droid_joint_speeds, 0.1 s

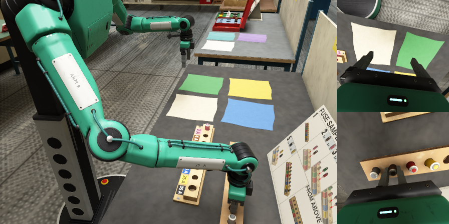R joints 34 28 -42 59 44 -75 24, 631 -344 842, 0 1 -100, 15 99 1, 22. L joints -5 52 -3 112 52 -97 10, 428 458 1022, 1 0 -100, 16 99 0, 110. Torso joints 887. Base. Camera 501 -901 1555, -11 84 -54, 99 12 -3

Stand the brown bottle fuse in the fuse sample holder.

[0.01, 0.00, 0.00, -0.01, 0.00, -0.01, -0.01, 0.86, 0.00, 0.00, 0.00, 0.00, 0.00, 0.00, 0.00, 0.00, 0.000, 0.000, 0.000, 0.00]
